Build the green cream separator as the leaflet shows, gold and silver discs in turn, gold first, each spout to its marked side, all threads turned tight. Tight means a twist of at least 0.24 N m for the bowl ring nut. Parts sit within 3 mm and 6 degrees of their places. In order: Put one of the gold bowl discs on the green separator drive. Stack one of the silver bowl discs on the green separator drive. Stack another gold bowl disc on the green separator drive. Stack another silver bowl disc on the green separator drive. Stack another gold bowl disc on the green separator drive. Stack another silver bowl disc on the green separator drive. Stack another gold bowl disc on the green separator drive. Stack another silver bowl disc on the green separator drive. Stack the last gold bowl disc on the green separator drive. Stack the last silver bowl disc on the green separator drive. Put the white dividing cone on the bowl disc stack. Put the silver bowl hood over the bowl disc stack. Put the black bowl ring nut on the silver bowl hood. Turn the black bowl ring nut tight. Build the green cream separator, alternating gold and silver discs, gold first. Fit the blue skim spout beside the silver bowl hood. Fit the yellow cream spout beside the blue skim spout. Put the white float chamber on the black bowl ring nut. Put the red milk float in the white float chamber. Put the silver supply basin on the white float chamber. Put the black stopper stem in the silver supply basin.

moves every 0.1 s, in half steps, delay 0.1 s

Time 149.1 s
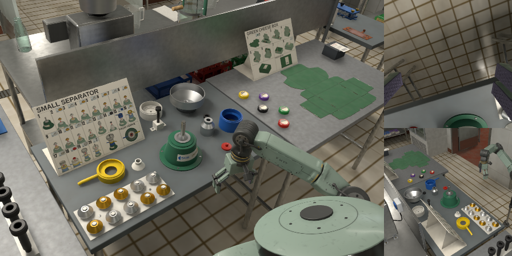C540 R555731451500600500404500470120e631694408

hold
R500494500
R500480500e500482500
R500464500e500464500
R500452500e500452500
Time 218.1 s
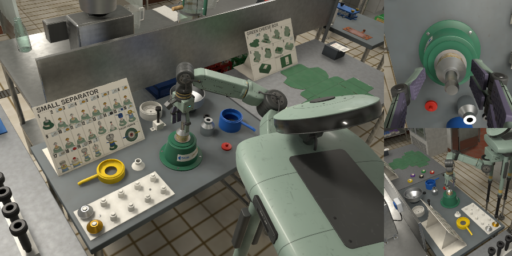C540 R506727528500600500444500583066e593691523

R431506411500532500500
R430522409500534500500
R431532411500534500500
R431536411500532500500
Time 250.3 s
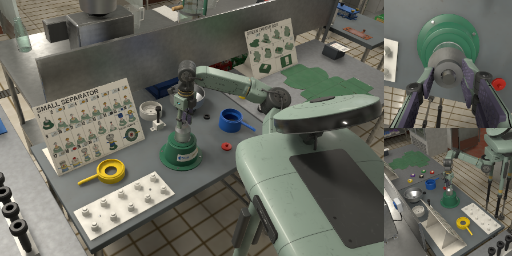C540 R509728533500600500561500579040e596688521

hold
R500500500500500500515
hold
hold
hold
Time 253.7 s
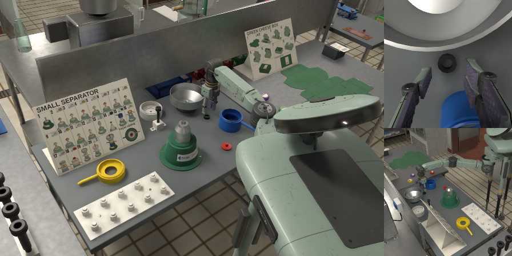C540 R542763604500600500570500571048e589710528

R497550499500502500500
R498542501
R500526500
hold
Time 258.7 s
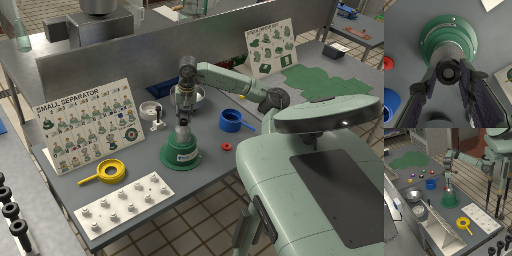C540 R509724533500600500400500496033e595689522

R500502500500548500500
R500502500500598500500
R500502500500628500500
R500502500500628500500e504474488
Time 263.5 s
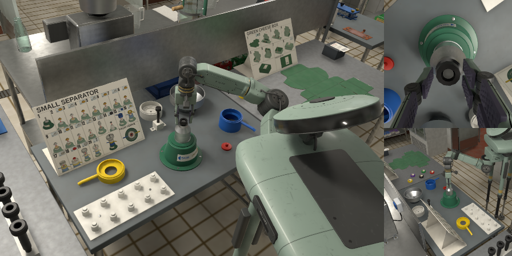C540 R509724533500600500401500486043e594691523

R500500500500376500500e502498499
R500500500500376500500
R500500500500384500479
R500500500500422500500
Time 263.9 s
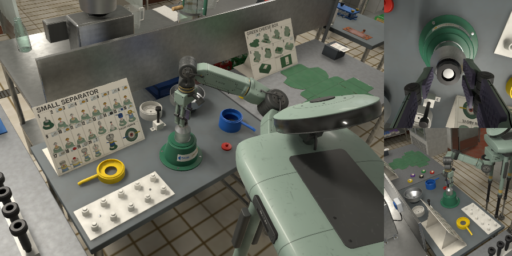C540 R509724533500600500447500415043e594691523

hold
R500500500
hold
hold
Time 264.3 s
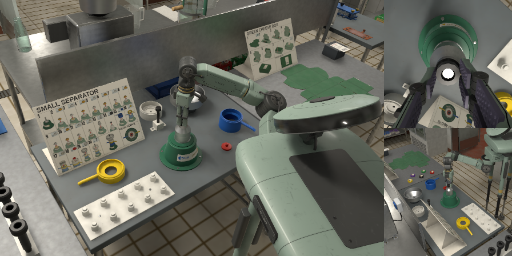C540 R509724533500600500468500405033e594694524

R500500500500508500500
R500500500500550500500e505480492
R500500500500596500500
R500500500500622500500
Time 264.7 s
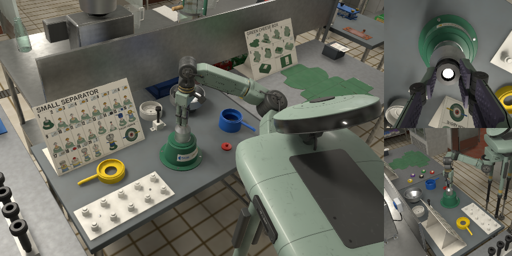C540 R509724533500600500448500414033e594693523

R500500500500628500500
R500500500500628500500
R500500500500626500500
R500500500500628500500e504474488
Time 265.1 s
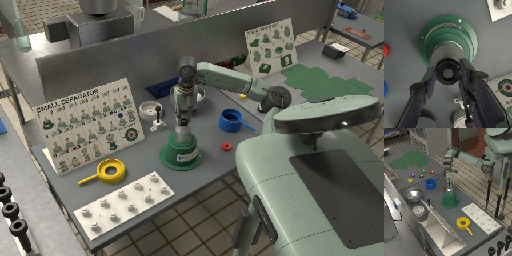C540 R509724533500600500401500486033e596686520

R500500500500628500500e503484492
R500500500500628500500e501502502
R500500500500628500500
R500500500500630500500e500502500
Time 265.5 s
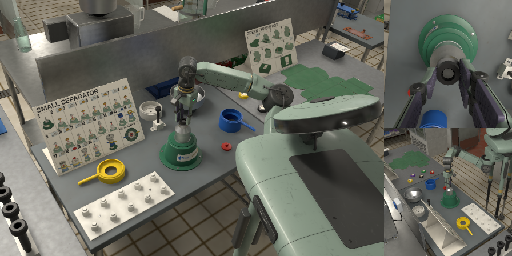C540 R509724533500600500428500569033e596682518

R500500500500626500500e498502501
R500500500500626500500e500508504
R500500500500628500500e500498500
R500500500500628500500e500500500
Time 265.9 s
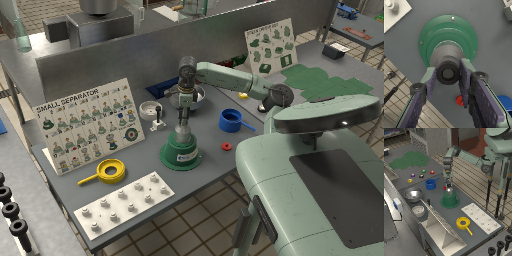C540 R509724533500600500508500600033e596682518

R501500502500628500500e500502500
R501500502500630500500e500500500
R501500502500626500500e499504503
R501500502500628500500e501496497
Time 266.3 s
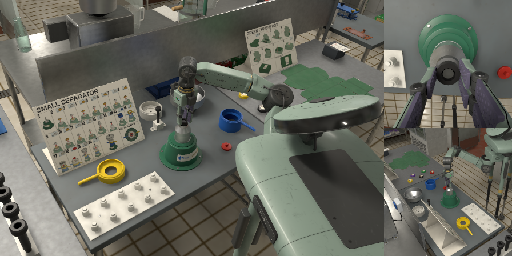C540 R509724533500600500583500556033e596682518

R501500502500628500500e500502500
R501500502500628500500e502498499
R501500502500628500500e499504503
R500500500500628500500e501494497
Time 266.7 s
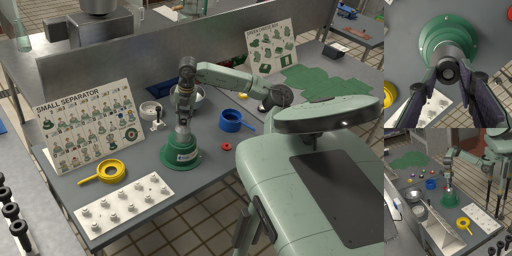C540 R509724533500600500596500470033e596682519

R501500502500620500500e501504502
R503500501500578500500
R503500501500534500500
hold
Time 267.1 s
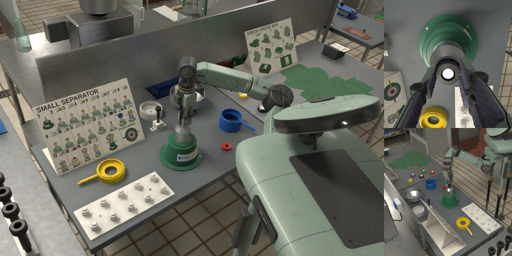C540 R509724533500600500556500417033e597683519

hold
R500500500500500500510
hold
hold
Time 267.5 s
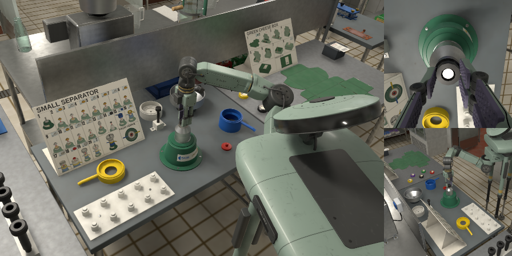C540 R509724533499600500555500416035e597682519

hold
R500500500500490500500
R500500500500450500500
R500500500500404500500e492536518
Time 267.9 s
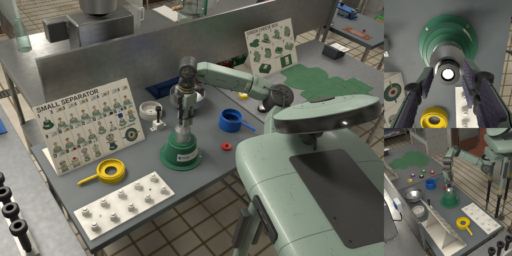C540 R509724533499600500559500419043e597682519

R500500500500378500500
R500500500500372500500
R500500500502374499500e493522509
R500502500502374499500e497508503
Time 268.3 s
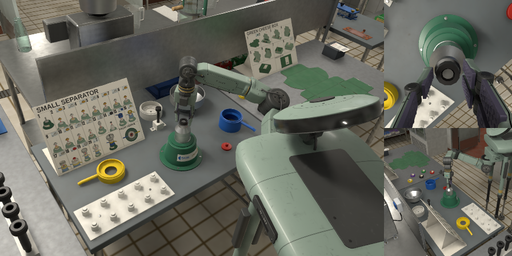C540 R509724533499600500600500490043e595690522

R500500500500374500500
R500500500500372500500e500498500
R500500500500374500500e500500500
R502500499500374500500e500488496
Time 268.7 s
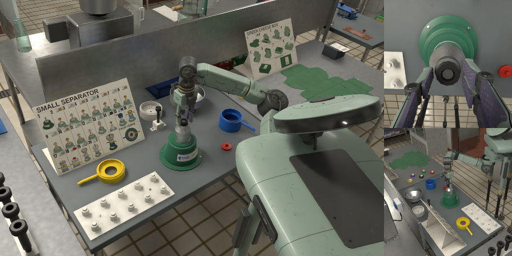C540 R509724533500600500570500571043e595692523

R500500500500372500500
R500500500500374500500e499496498
R500500500500372500500
R500500500500372500500e499494498
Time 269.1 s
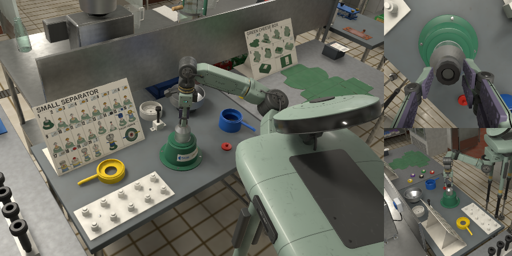C540 R509724533500600500488500599043e594691523

R500500500500374500500e500498500
R500500500500372500500e503490497
R500500500500372500500e500500500
R500500500500374500500e498504501
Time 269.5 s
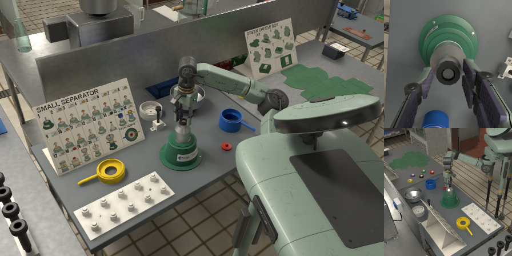C540 R509724533500600500415500553043e595691523

R500500500500374500500e500500500
R500500500500374500500
R500500500500372500500e502498499
R500502500500372500500e500502500
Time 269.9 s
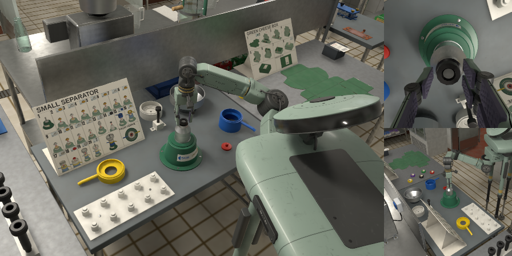C540 R509724533500600500406500467043e594692523

R501500502500372500500
R500500500500382500479e494518507
R500500500500424500500
hold
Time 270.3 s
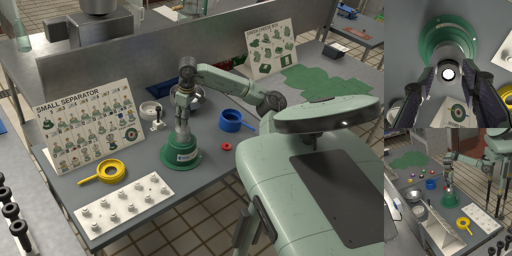C540 R509724533500600500462500407040e594694524

R500498500500494500500
R500500500
hold
R500500500500508500500
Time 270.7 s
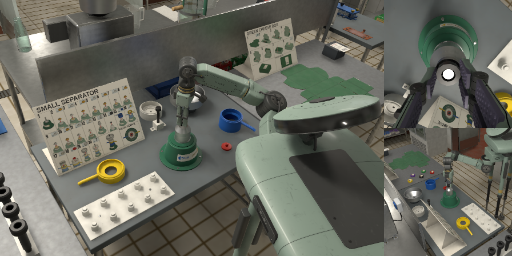C540 R509724533500600500468500405033e594694524

R500500500500550500500
R500500500500596500500e510466487
R500500500500622500500
R500500500500628500500
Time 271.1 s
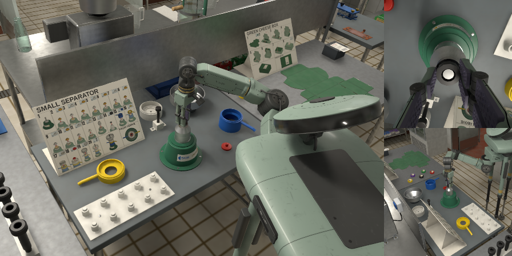C540 R509724533500600500431500427033e595691523

R500500500500630500500
R500500500500626500500
R500500500500628500500e503482490
R501500502500626500500e499494496
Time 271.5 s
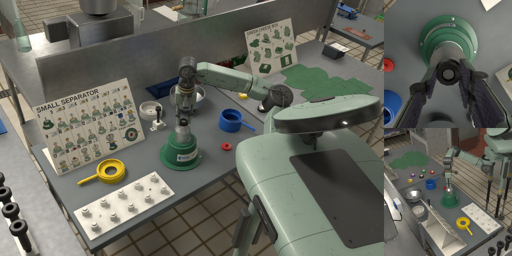C540 R509724533500600500400500509033e596683519

R501500502500628500500e498502501
R501500502500630500500e499496498
R501500502500630500500e498500501
R501500502500628500500e497504503
